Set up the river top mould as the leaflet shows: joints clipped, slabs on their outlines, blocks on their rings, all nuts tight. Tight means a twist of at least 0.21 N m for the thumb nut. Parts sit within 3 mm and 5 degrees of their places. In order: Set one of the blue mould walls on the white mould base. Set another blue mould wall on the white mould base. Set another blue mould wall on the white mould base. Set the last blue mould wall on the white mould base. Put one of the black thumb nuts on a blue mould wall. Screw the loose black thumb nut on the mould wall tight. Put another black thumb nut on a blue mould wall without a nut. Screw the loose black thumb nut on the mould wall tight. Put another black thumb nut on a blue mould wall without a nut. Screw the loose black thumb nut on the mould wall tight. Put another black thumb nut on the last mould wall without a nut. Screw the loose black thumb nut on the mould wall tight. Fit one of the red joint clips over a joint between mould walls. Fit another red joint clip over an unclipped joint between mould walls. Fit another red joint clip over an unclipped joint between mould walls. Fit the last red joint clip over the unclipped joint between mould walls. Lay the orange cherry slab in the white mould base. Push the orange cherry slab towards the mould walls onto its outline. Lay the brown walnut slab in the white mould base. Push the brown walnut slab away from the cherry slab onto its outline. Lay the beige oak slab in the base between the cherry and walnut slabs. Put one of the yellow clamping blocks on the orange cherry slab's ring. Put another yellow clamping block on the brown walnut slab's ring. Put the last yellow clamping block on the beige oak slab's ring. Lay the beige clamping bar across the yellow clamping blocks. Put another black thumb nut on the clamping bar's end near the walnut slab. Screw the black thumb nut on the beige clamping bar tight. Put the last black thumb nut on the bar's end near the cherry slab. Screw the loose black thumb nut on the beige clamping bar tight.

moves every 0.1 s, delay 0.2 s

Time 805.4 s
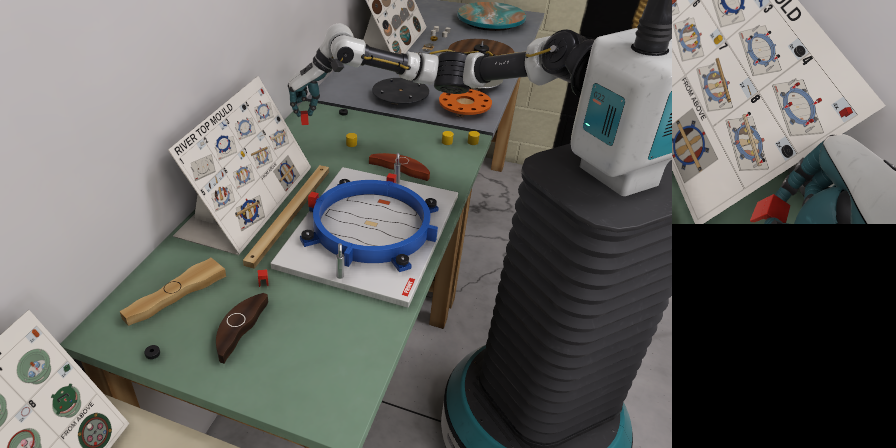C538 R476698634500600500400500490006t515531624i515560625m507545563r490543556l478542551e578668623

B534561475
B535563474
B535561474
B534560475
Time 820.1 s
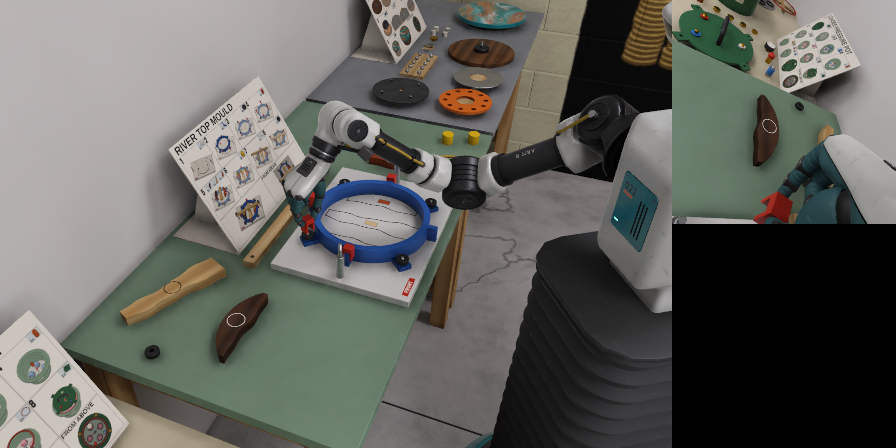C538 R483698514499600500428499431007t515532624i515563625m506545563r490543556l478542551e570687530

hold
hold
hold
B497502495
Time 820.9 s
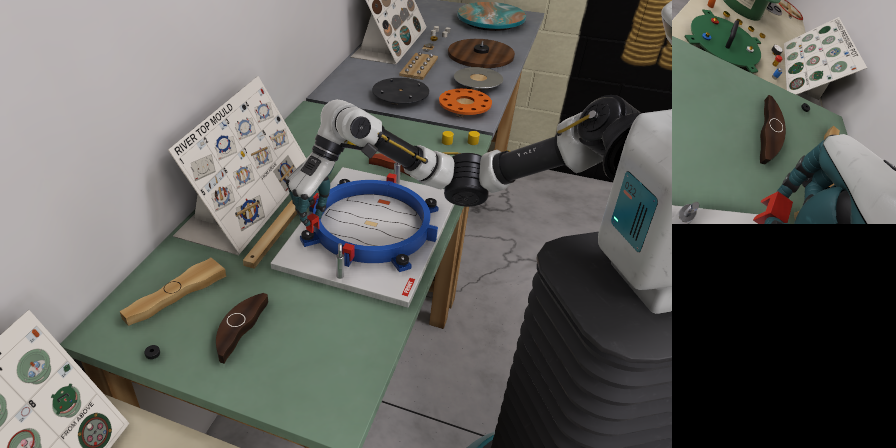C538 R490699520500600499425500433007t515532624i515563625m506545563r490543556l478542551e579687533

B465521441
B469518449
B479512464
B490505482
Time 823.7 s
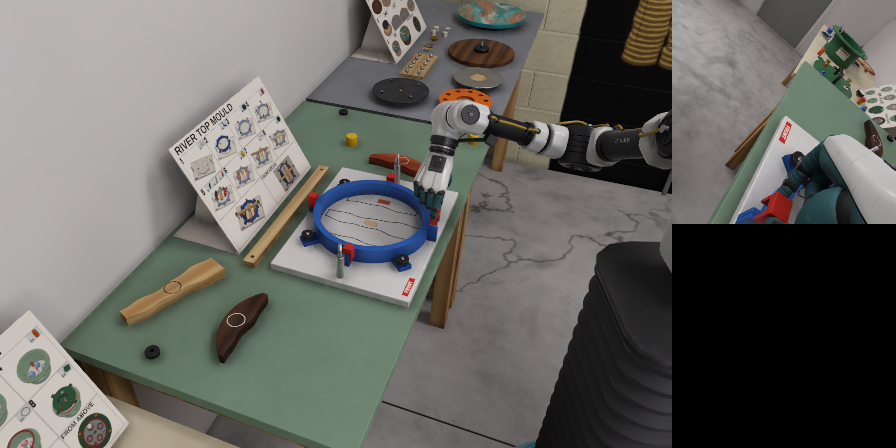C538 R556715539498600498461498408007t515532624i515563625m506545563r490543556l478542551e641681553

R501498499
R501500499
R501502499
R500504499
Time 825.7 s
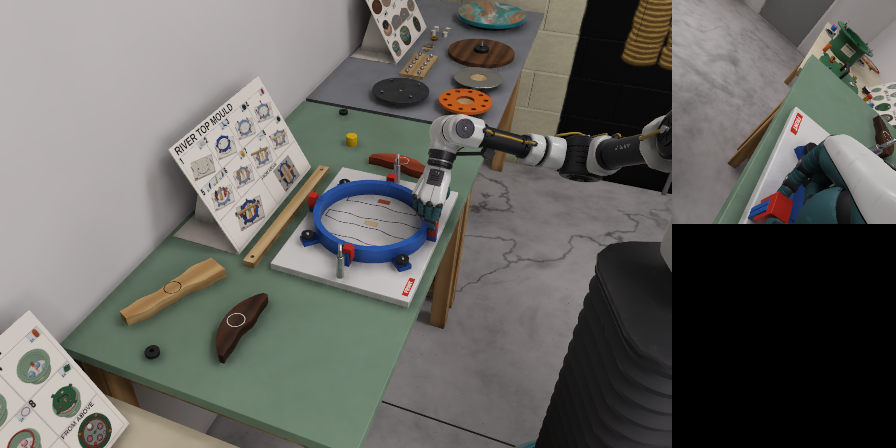C538 R556723539498600499462498408007t515532624i515563625m506545563r490543556l478542551e640686550

R501501499t501505499i501495499
Rt500499500i500501500
R501500499500500499500t500497500i500503500
R500495499t500496500i500504500
R500488499501500499500
R500482499501500499500t500497500m500499502r500499501l500499501
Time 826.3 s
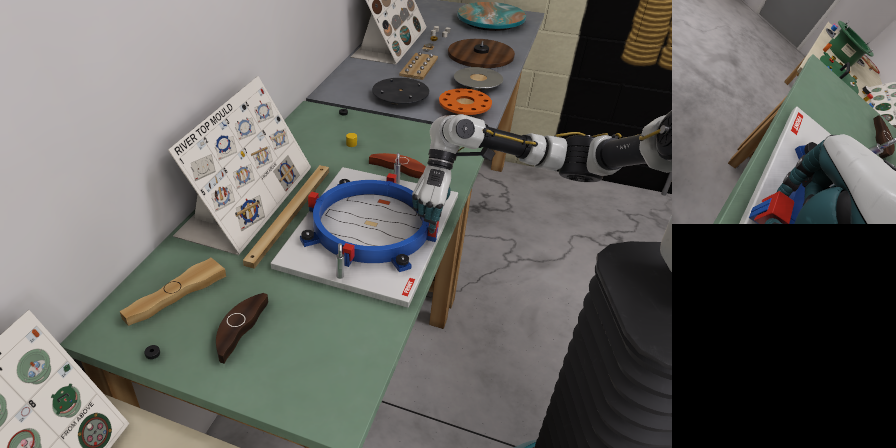C538 R556723539499600498462498408011t515529624i515566625m506545563r490543556l478542551e640686550

R501480498501500499500t500497500i500501500m500499506r500499502l500500503
R500485499i500501500m500498507r500498506l500499504
Rt500498501i500501500m500499507r500499504l501498506
Ri500501500m500499504r500499506
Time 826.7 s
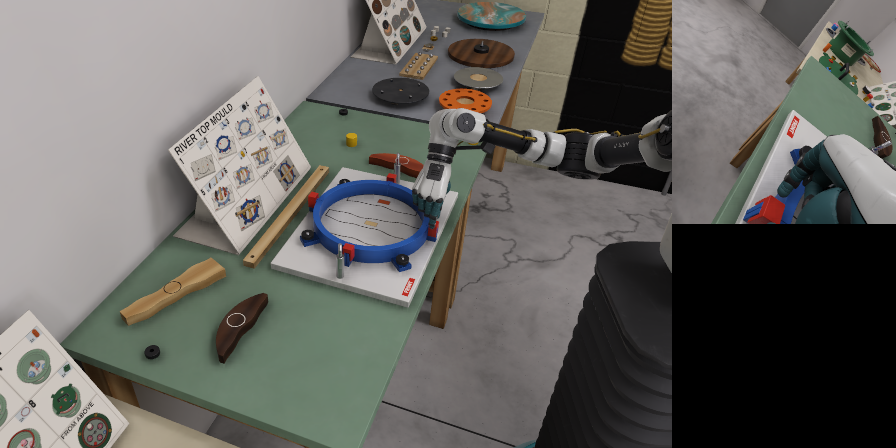C538 R556717539500600500462500408015t515525624i515569625m506543568r490542558l478541554e639683551

Rm500500502r500499505l501500502
Rm500500502l500500502
R501493499
R501482500r500500501
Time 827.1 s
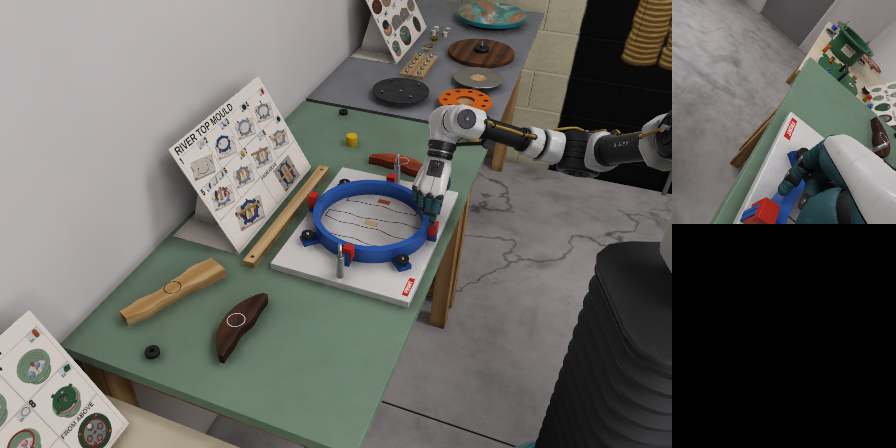C538 R556717539500600500462500408017t515524625i515570625m507542572r490540565l478540558e639683551

R502470507501501500500m500501501l501499501
R503464519501503500500m500501501
R505468533500504500500
R506481544499505500500
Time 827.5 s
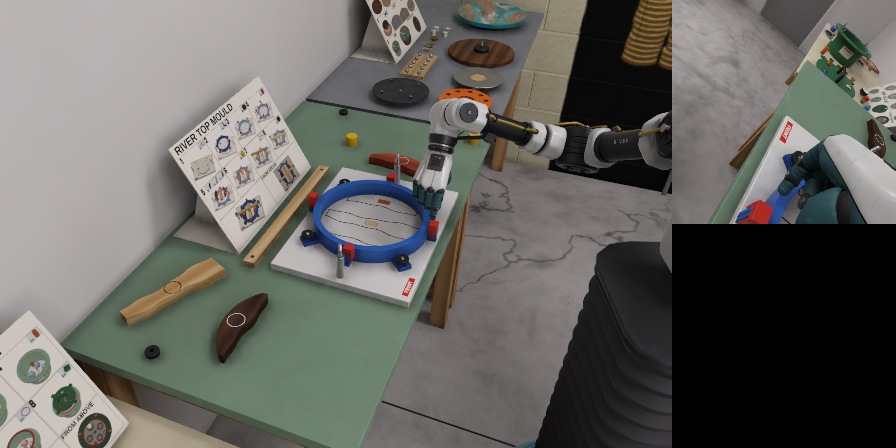C538 R556710541500600500461500408017t515524625i515570625m507543573r490540566l478539559e640677556

R507492551500506500500
R507497553500507500500
R507498550501507500500
R507498548501506500500
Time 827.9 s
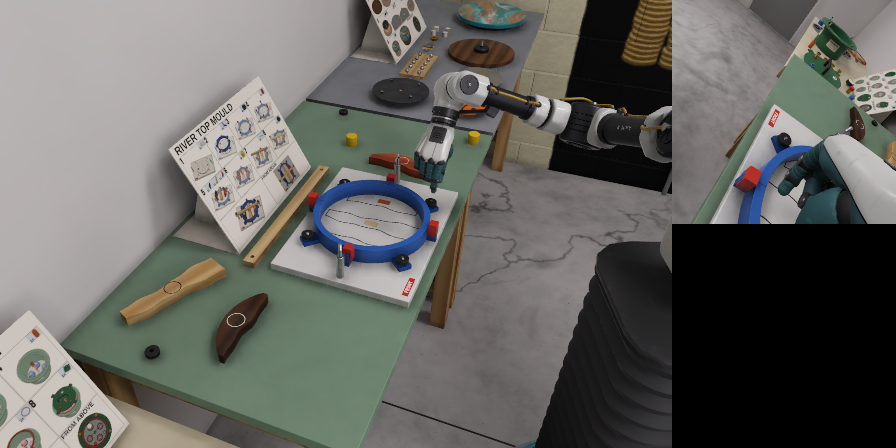C538 R558703559500600500454500411017t515524625i515570625m507543574r490540566l479539560e642667561

R507499542501505500500
R505499534500504500500
R504499521
R502498509
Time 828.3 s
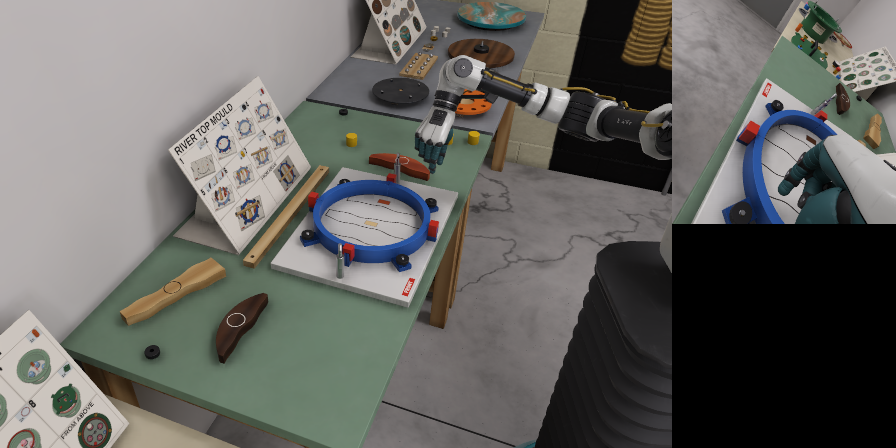C538 R561703579500600500447500415017t515524625i515570625m507543574r490540566l479539560e639664562

R501498501501501500500
hold
hold
hold
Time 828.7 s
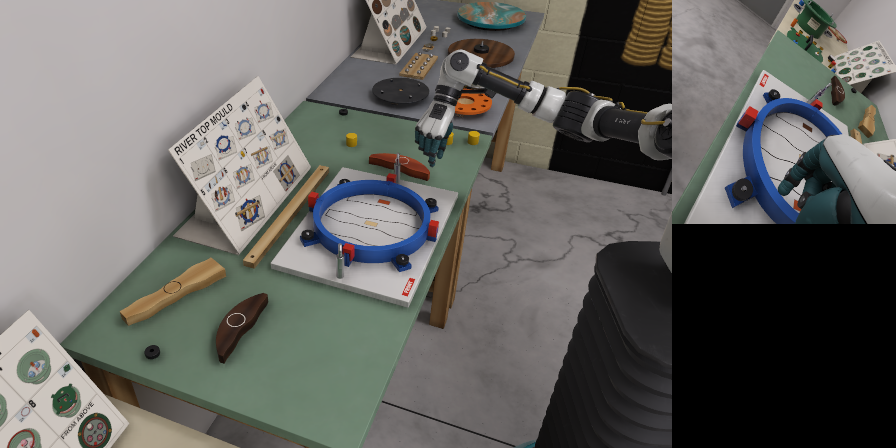C538 R561703582500600500446500416017t515524625i515570625m507543574r490540566l479539560e638664561

Rt500496501i500505502m499500505
Rt500485502i501513502m499505522
Rt500473501i503526501m498525543
Rt501472498i506529497m499548544
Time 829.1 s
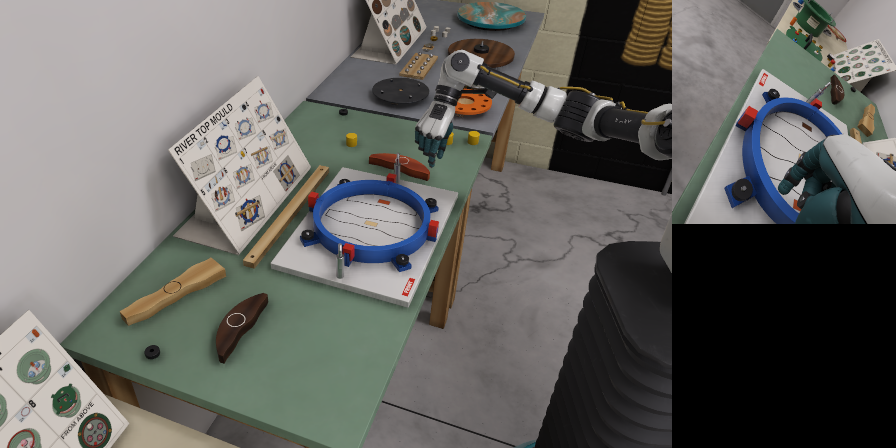C538 R561703582500600500446500416032t514515626i516579627m506544589r490540566l479539560e638664562

Rt501478496i506521496m499550527
Ri506510497m502535509
Ri503506498m502521500
hold
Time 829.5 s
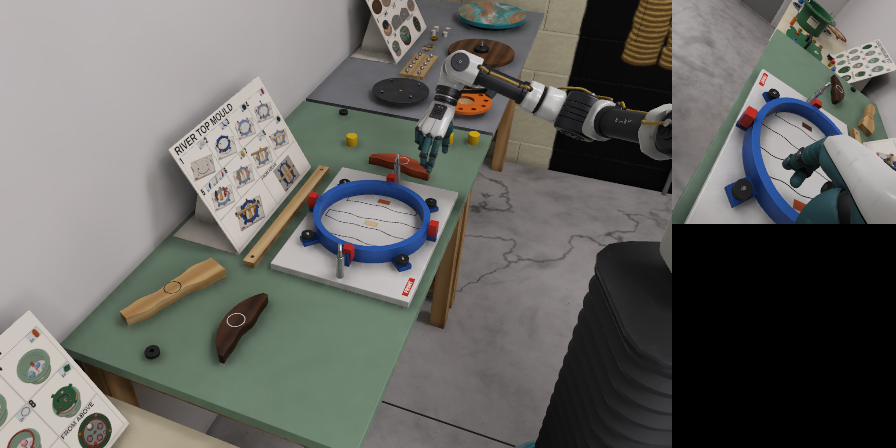C538 R561703582500600500446500416093t515490623i522601626m505596626r490540566l479539560e638664562

hold
B501498500
B504490500
R501499500 B509478500
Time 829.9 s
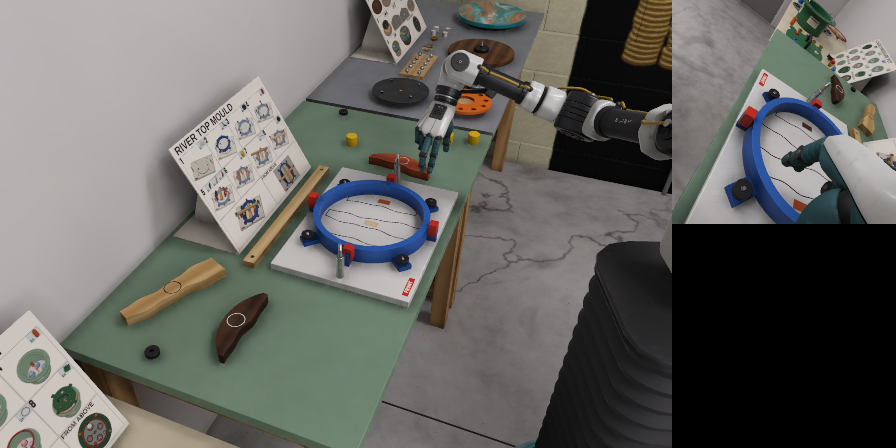C538 R561703582500600500446500416096t515488623i523602625m506606625r490540566l479539560e638664562

B514465500
B518455499
B521447499
B522444499
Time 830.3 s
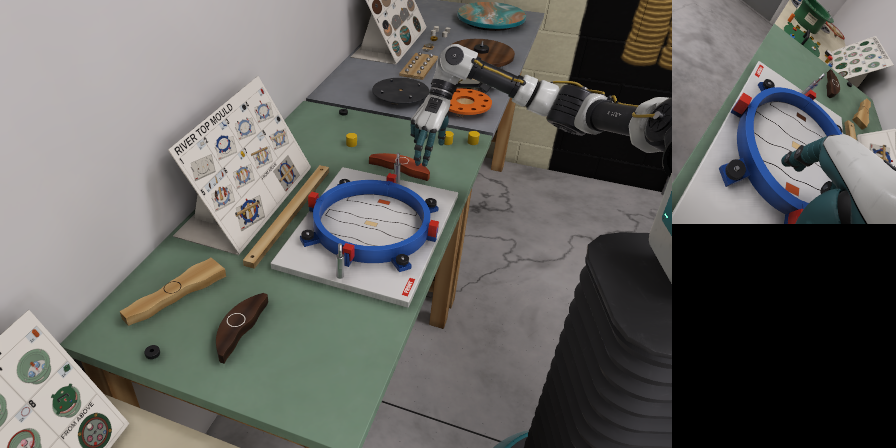C538 R556703598500600500445500416096t515488623i523602625m506606625r490540566l479539560e633664575

B521445500
B520449500
R502496495 B517458500
B513468499
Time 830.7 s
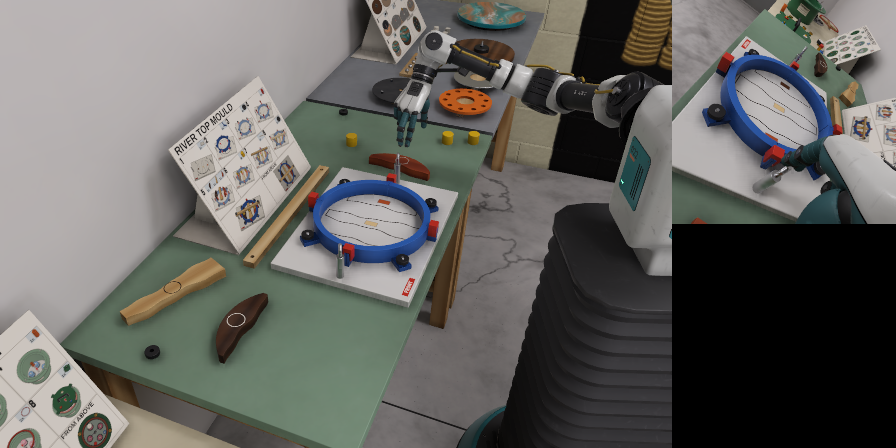C538 R549704620500600499445500416096t515488623i523602625m506606625r490540566l479539560e626664599

B508480500
hold
hold
hold
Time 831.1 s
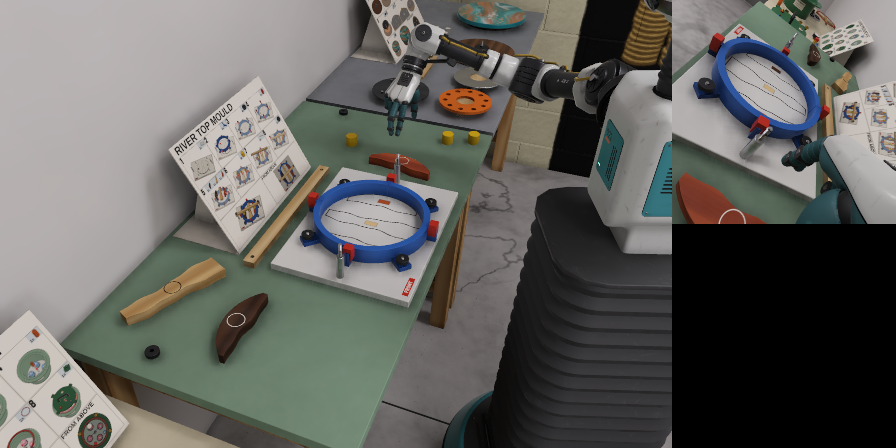C538 R545704629500600500445500416096t515488623i523603625m506606625r490540566l479539560e623664609

hold
hold
hold
hold
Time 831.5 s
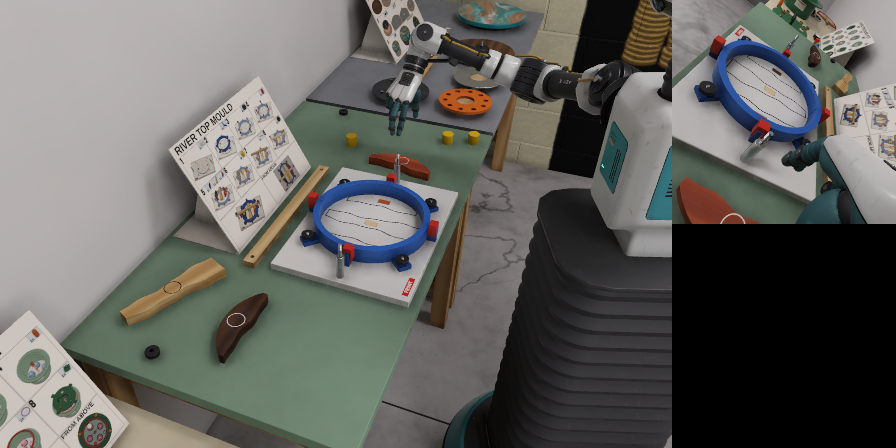C538 R546703628500600500445500416096t515488623i523603625m506606625r490540566l479539560e622664608

hold
hold
hold
hold
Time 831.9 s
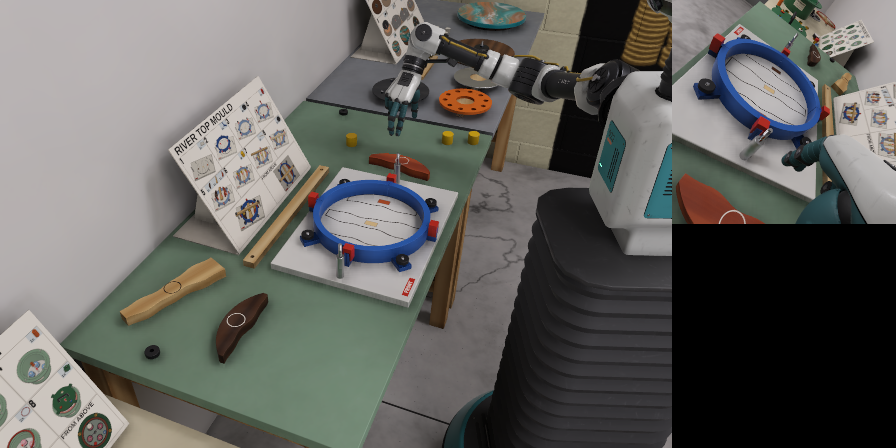C538 R546703628500600500445500416096t515488623i523603625m506606625r490540566l479539560e623664608

hold
hold
hold
hold
R501498498
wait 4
R502510499t500518501i500489500m500487500
R503524500
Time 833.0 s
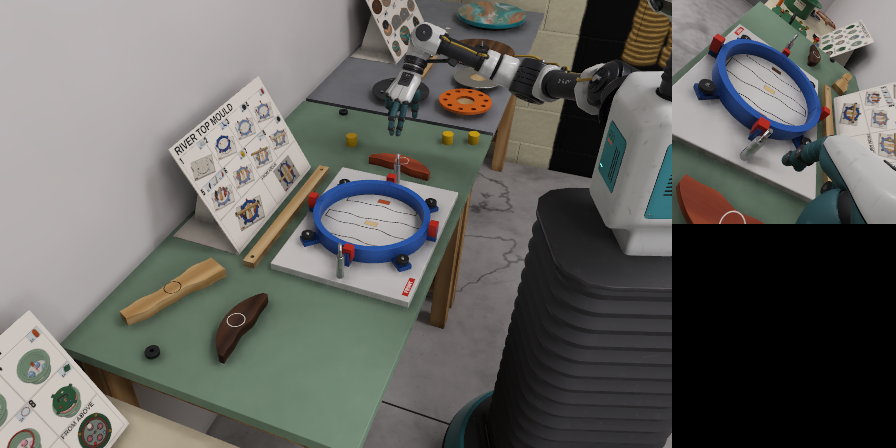C538 R546703629500600500445500416096t515488623i523603625m506606625r490540566l479539560e623664608

R502540500t499516501i500490500m500487500
R501546499t499508500i501491499m500488500
R501542498t500508500i500498500m500497500
R502532498t500502500i500497500m500496500
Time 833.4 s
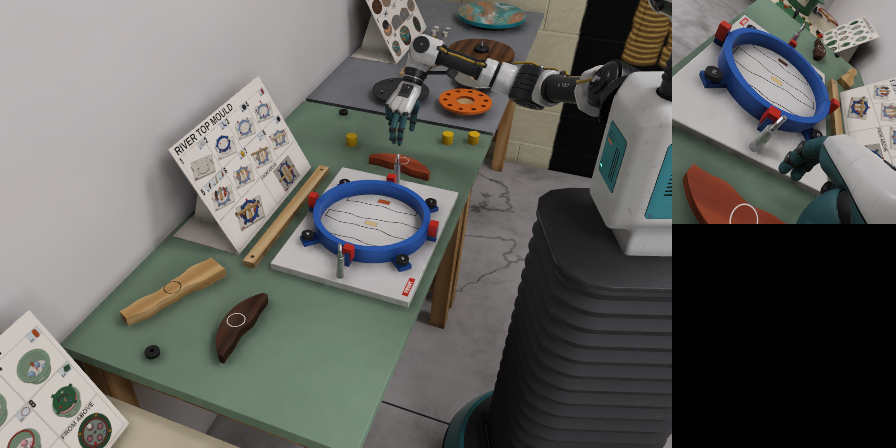C538 R546719629500600499445500416065t515508624i524588625m506588625r490540566l479539560e621670605

R501517498t500504500i500498500m500498500
Rt500509500i500494500m500494500r500500498l500501498
Rt500501500i500499500m500499500r501500500l500501500
Rt500496500i500499500m500499500r500500501
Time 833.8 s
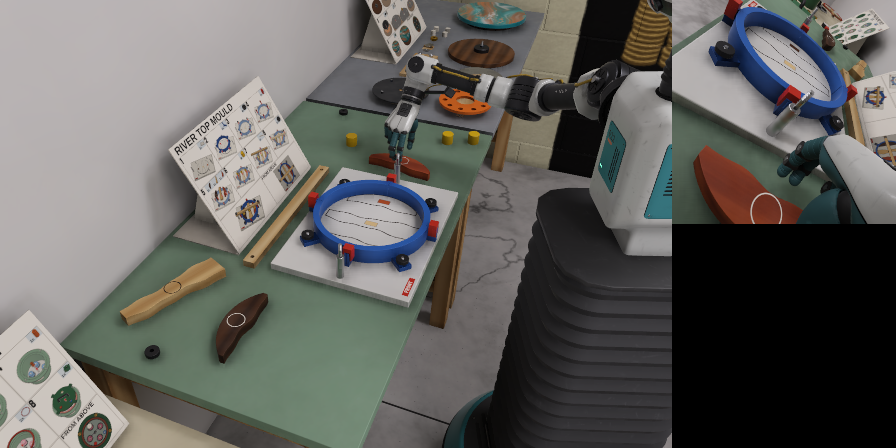C538 R546726629500600500445500416054t515515624i524584625m506584625r490540565l479539559e620674603

Rr500500501l500500501
hold
hold
R501500499
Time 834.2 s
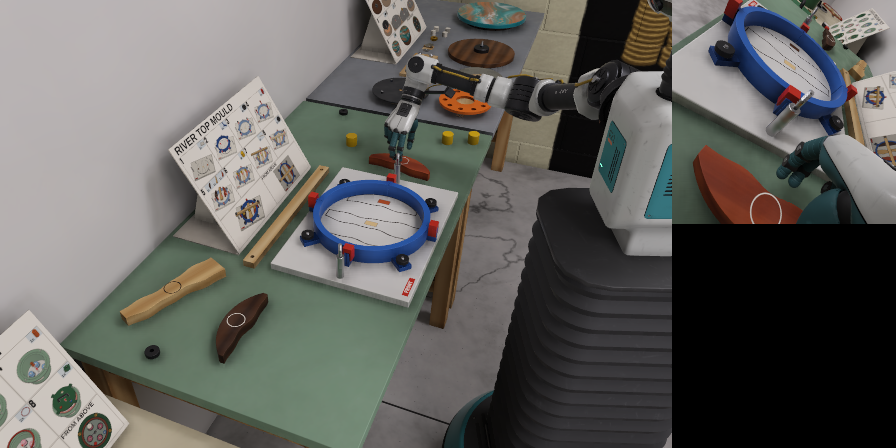C538 R546726629500600500445500416059t515510624i524584625m506584625r490540566l478540560e620674603

R501502499
R501504499
R501504499
R501504498
R501504498
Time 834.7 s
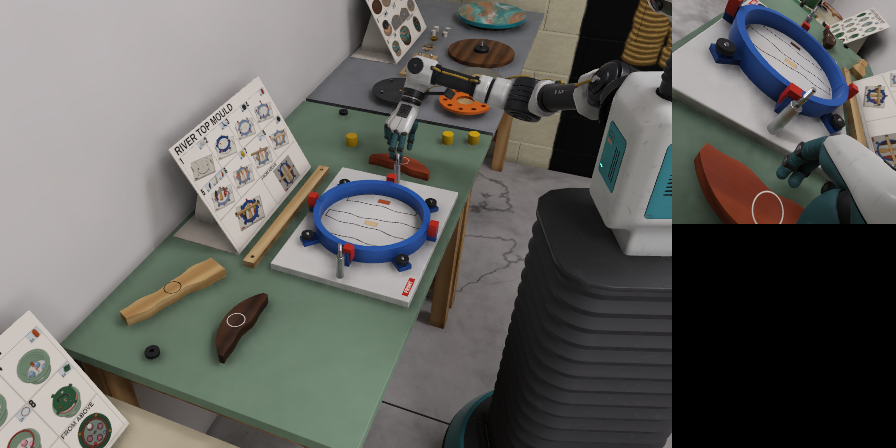C538 R546728629500600500445500416060t515510624i524584625m506584625r490540566l478540560e619674602

R501504498
R501503499
R501503499
R501503499
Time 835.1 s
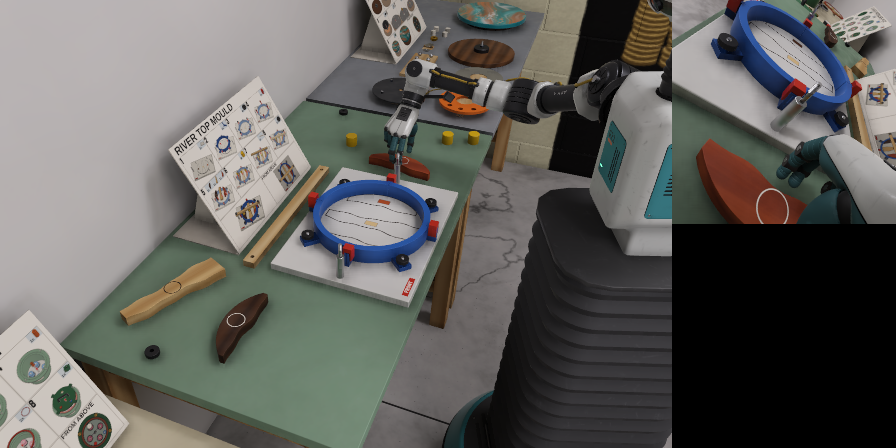C538 R546730629500600500445500416060t515510624i524584625m506584625r490540566l478540560e618675602

R501504498
R501504498
R501504498
R501503498
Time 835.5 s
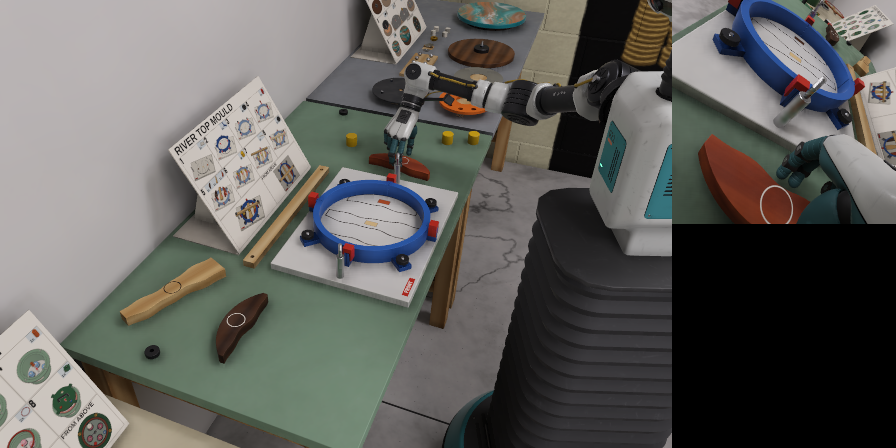C538 R546732629500600500445500416060t515510624i524584625m506584625r490540566l478540560e617676601

hold
R501499499
hold
hold
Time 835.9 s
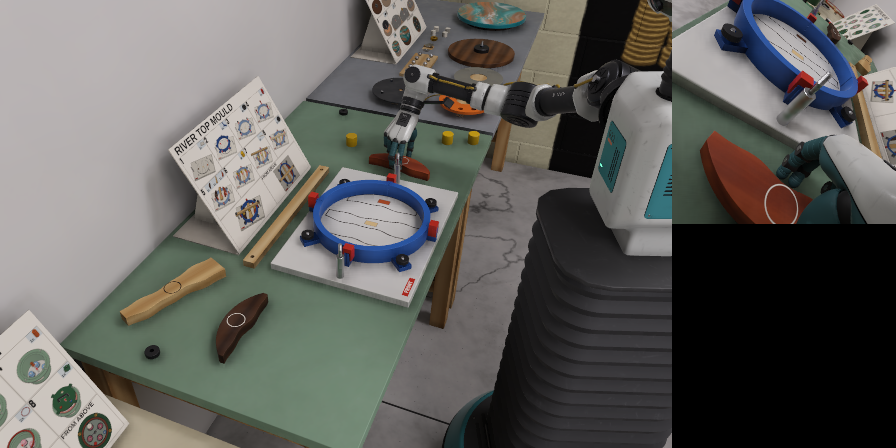C538 R546734629500600500445500416060t515510624i524584625m506584625r490540566l478540560e617677600

hold
Rt500506500i500495500m500495500
hold
Ri500495500m500495500
Rt500504500i500495500m500495500
Rt500504500i500495500m500495500
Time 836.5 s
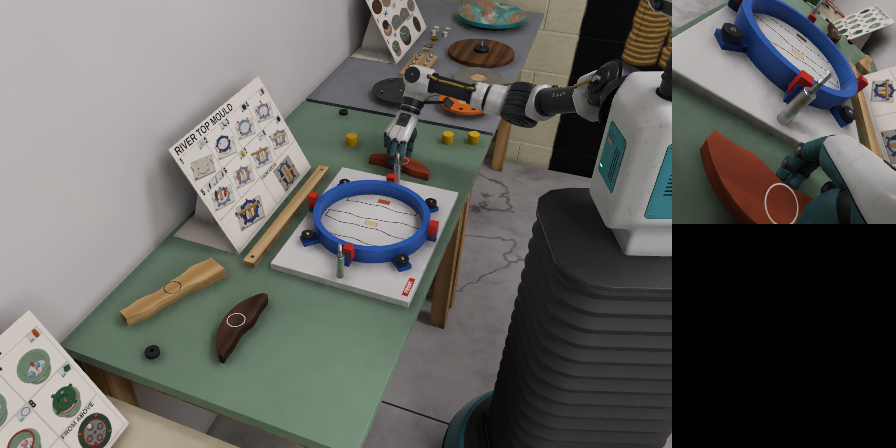C538 R546734629500600500445500416051t515514624i524580625m506580625r490540566l478540560e617677600

Rt500499500i500495500m500499500
Rt501508499m500497499r500500499l501500499
Rt501519497i499493499m500493498r500500497l501500497
Rt502528494i499490498m500489497
Rt502526494i499489498r500500497
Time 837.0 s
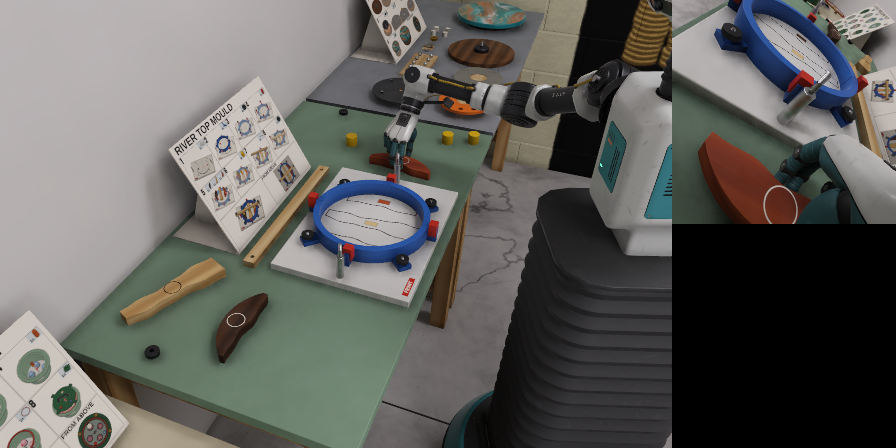C538 R546734629500600500445500416046t515516624i524576626m506577625r490540566l479540559e617677600

R501491498t502526494i499486498m499486497r500500497l500500498
R501478498i499486497l500500498
R501462499r500500497l501501498
R502448499r500500497l501501498
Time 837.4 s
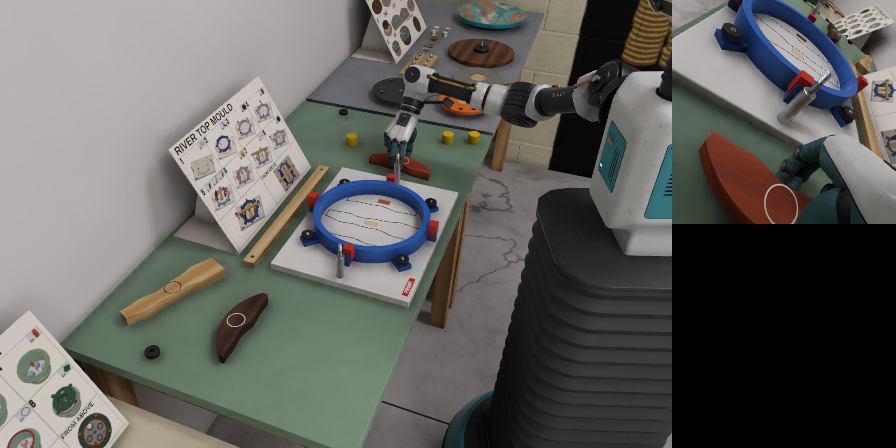C538 R546732629500600500445500416043t515518624i523576626m506577625r490540562l479540556e618676601

R501441496
R499440491500499500500r500501497l500500498
R494449479500498500500
R489463464500497500500
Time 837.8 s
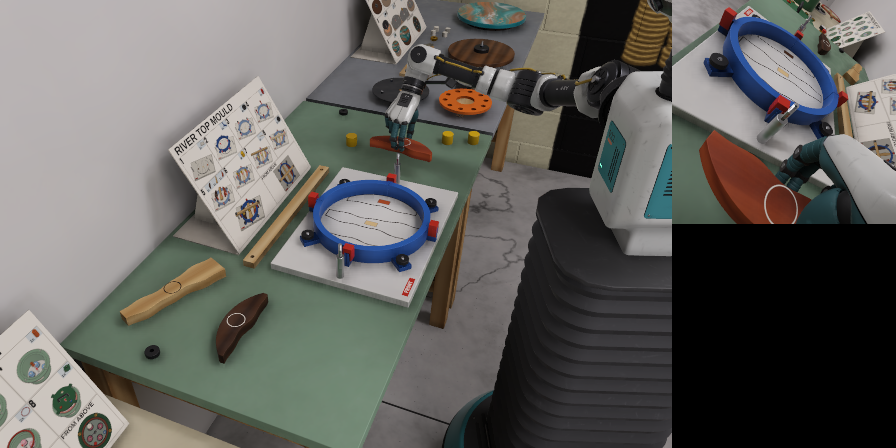C538 R546713629500600500445500416043t515517624i523576625m506576625r490540559l479541553e623667607

R484479450499497500500i499487498r499501499l500501499
R482490445499496500500
R481496442499496500500
R481498442500496500500r500502499
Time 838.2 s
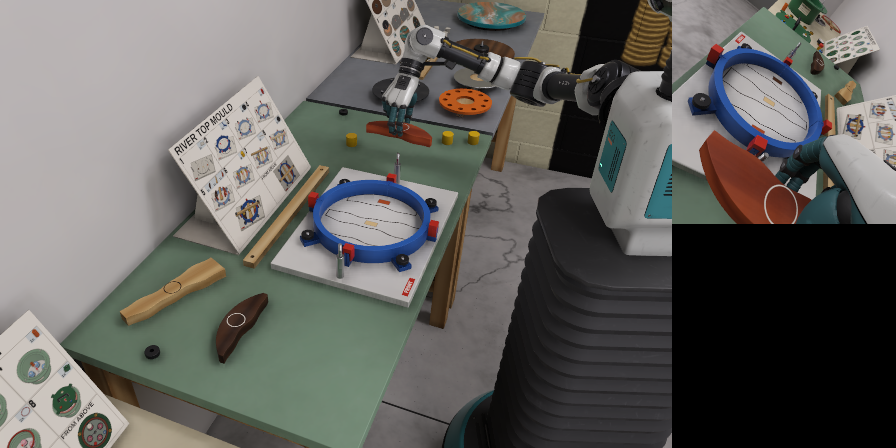C538 R540700611500600500449500414043t515518624i523576625m506576625r490541557l478541552e622668606

R481498442500496500500
R481498442500495501500
R482503444499496501500
R483513447499496500500
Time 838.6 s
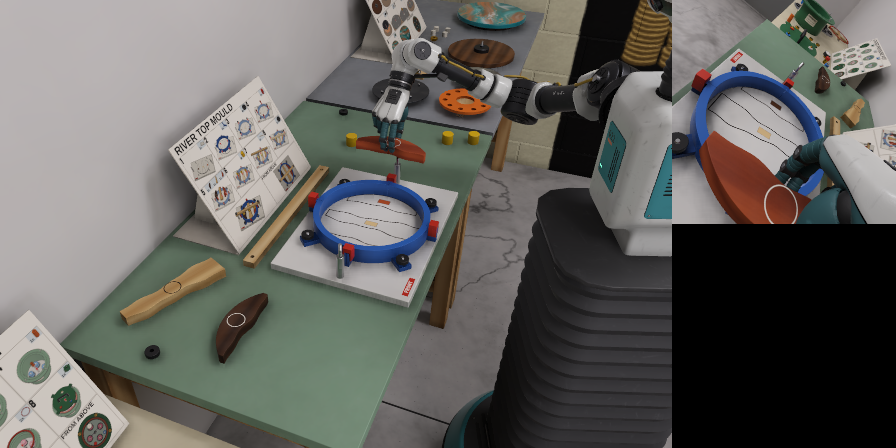C538 R532700589500600500454500411043t515518624i523576625m506576625r490543556l478542551e613680597

R487527459500497500500
R493540474
R498544489
R501539496
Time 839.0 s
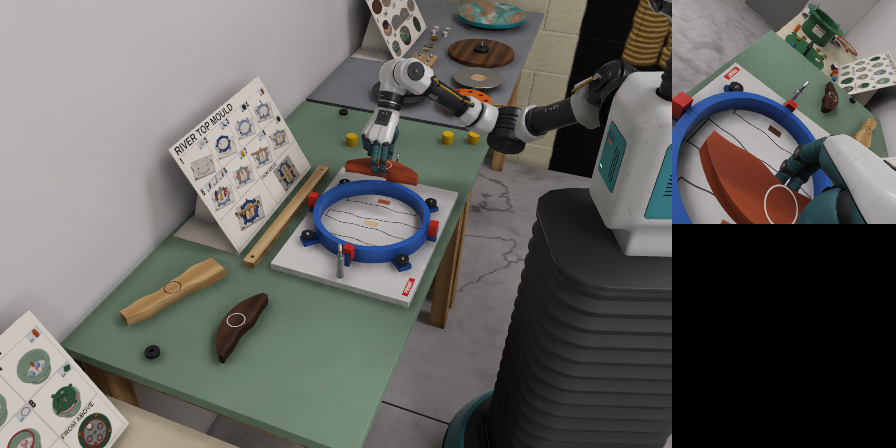C538 R527708574500600500458500409043t515518624i523576626m506576625r490543556l478542551e606691583

R501524499
R501511499
hold
hold
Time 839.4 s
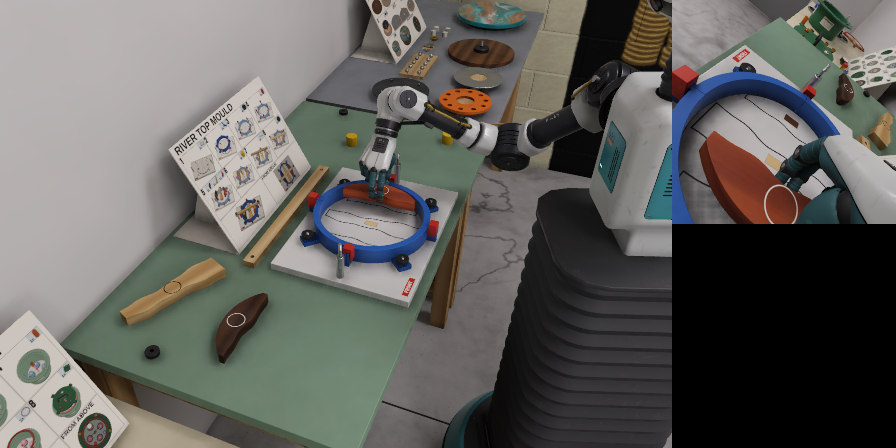C538 R526722572500600500458500409043t515518624i523576625m506576625r490543556l478542551e608695579

hold
R501504498
R501511498
R501514498
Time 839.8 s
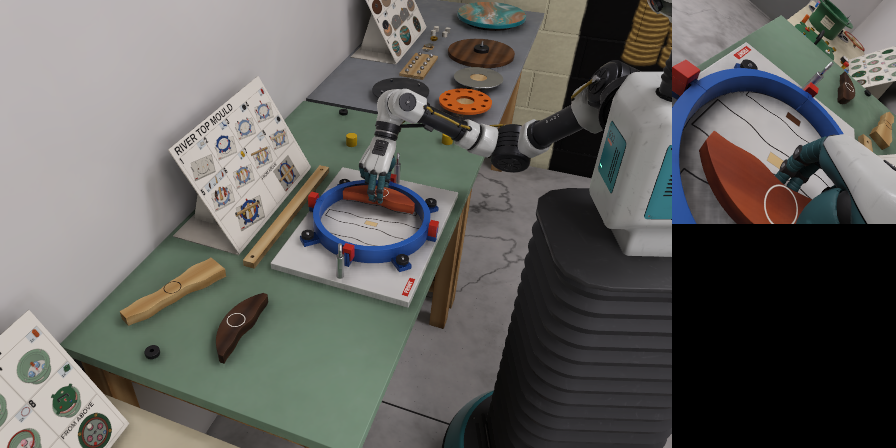C538 R526723572500600500458500409043t515518624i523576625m506576625r490543556l478542551e608696579

R501510498501500501500
R501505499
hold
hold
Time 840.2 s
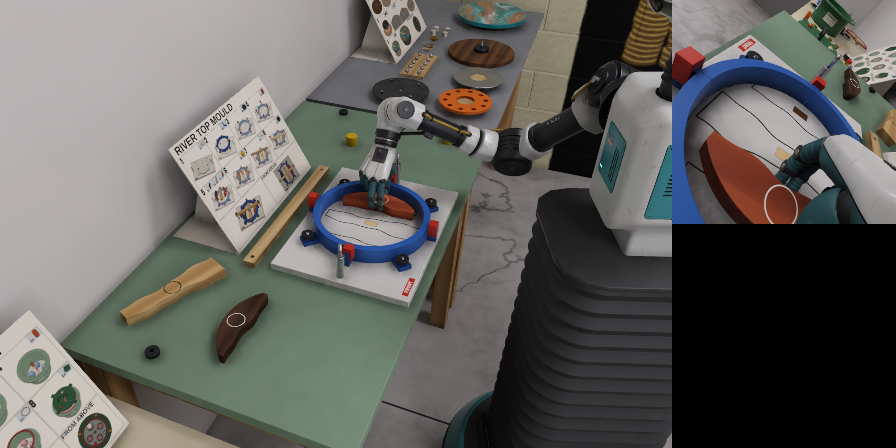C538 R526728572499600501458500409043t515518624i523576625m506576625r490543556l478542551e609697577

R501499499t501520496i499490498m500490497
Rt500507499i500497499m500497499
Rt500499500i500501500m500501500
Rt500497500i500503500m500503500
Rt500495500i500505500m500505500
Rt500495500i500505500m500505500r500498504l500499502
Rt500497500i500502500m500502500r500499504l501498506
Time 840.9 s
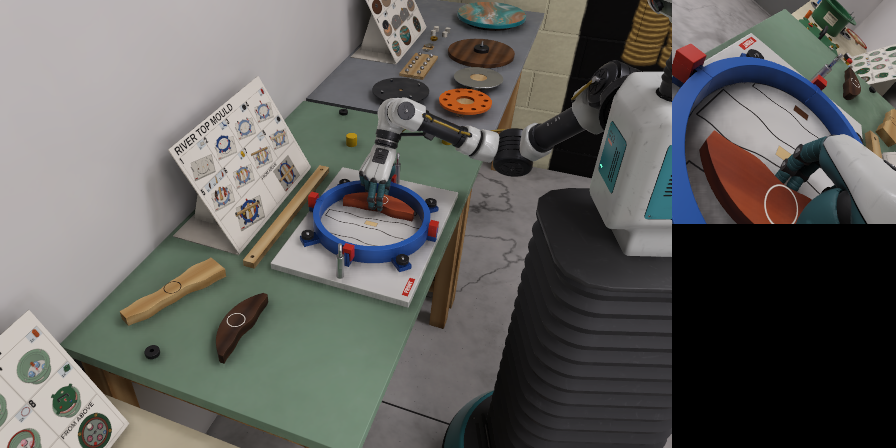C538 R526728572499600501458500409049t515515624i523579625m506579625r490543556l478542551e609697577

Rt501500500r500498507
Rt500501500m500499500l500499502
Rr500500503l500500502
Rr500500502
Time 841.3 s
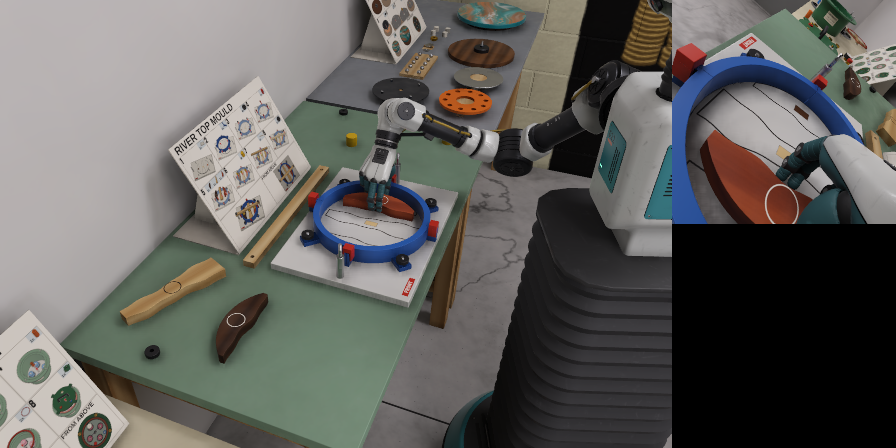C538 R526728572499600501458500409055t515512624i523582625m506582625r490541563l479539557e609698577

Rr500500502
Rl500500502
Rr500500502
R501493499
R500485499
R497481493499500499500
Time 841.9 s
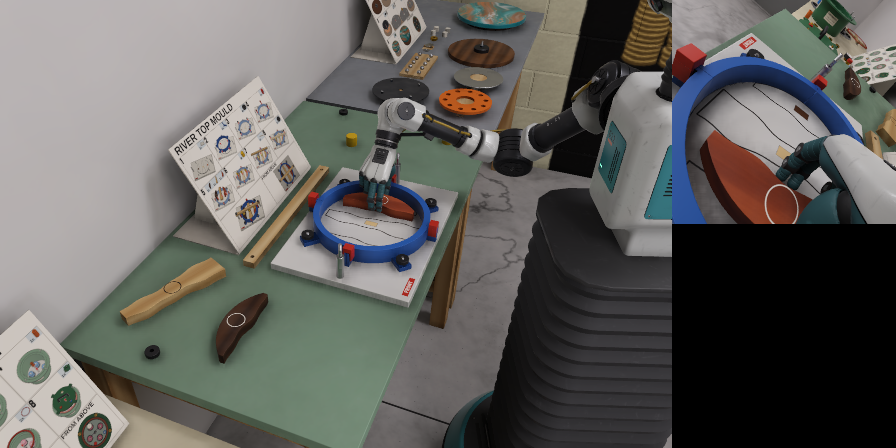C538 R526728572499600501458500409054t515512624i523582625m506582625r490541566l478539560e609697577

R493484482
R489491472
R486495466
R486500467
